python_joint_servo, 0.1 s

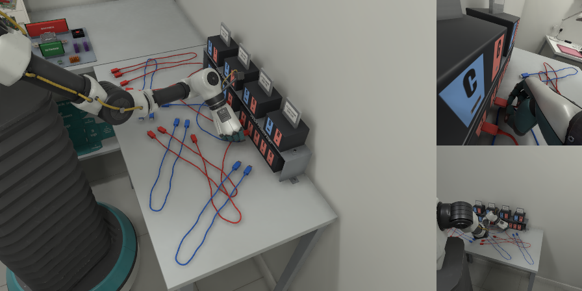R joints 33 12 44 -34 -80 132, 508 -490 13, 31 -23 -92, -57 -82 1, 0, tips 15 37 106, 20 52 108, 7 45 63, -10 43 56, -22 42 51. Torso joints 452. Base. Camera -178 -843 825, 56 36 -75, 59 -81 6
arm.servo_j([0.568, 0.218, 0.770, -0.585, -1.395, 2.305])
arm.gripper.move(0.000)
arm.move_thumb(0.015, 0.037, 0.106)
arm.move_index(0.020, 0.052, 0.108)
arm.move_middle(0.007, 0.045, 0.063)
arm.move_ring(-0.010, 0.043, 0.056)
arm.move_little(-0.022, 0.042, 0.051)
torso.move(0.452)
base.move(0.000, 0.000, 0.000)

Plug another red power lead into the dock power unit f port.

arm.servo_j([0.639, 0.220, 0.661, -0.601, -1.341, 2.324])
arm.move_thumb(0.019, 0.048, 0.101)
arm.move_index(0.021, 0.041, 0.101)
arm.move_ring(-0.011, 0.043, 0.056)
arm.move_little(-0.021, 0.041, 0.052)
